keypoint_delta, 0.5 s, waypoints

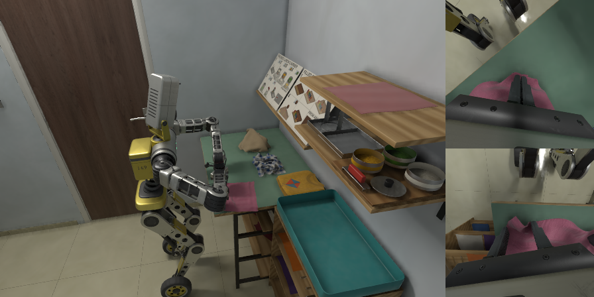R -57 1033 1056, 0 100 0, -41 0 91, 47. L -65 1032 1217, 0 100 0, 65 0 76, 2. Base. Camera 1826, -3 53 85, 100 5 0

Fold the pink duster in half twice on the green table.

R499503501504500490495500509 L508503490503501503498501496 B500500500
